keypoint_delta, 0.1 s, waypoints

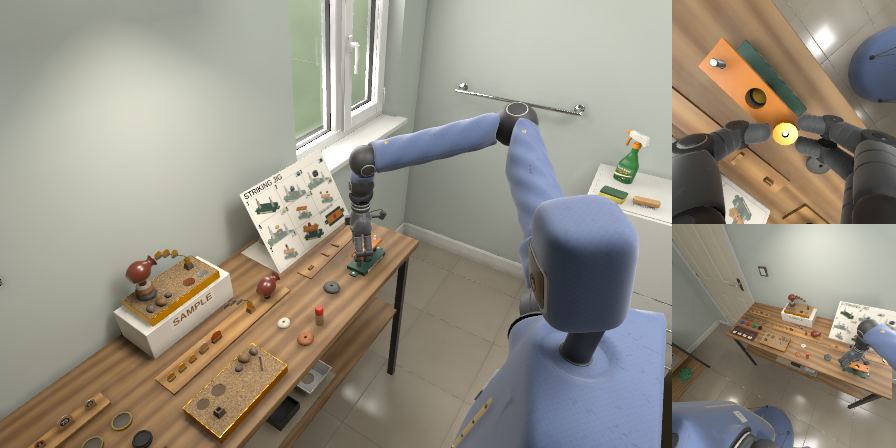R 77 920 1134, 0 100 0, 16 0 -99, 30, tips 0 -27 158, 15 25 160, -15 25 160. Base. Camera 995, 0 58 82, 100 0 0

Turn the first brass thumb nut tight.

R500500500480500498522499505t500500500i500500500m500500500 B500500500
